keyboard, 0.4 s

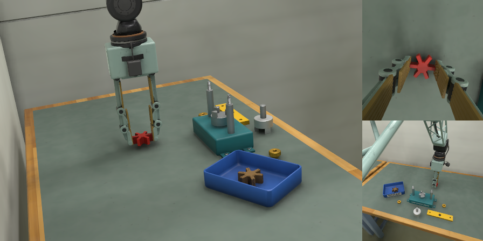R -151 471 1196, 0 100 0, 98 0 21, 52. Camera 510, -3 35 94, 100 10 0

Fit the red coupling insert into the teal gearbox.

> d59 r51 s3 q2 x9
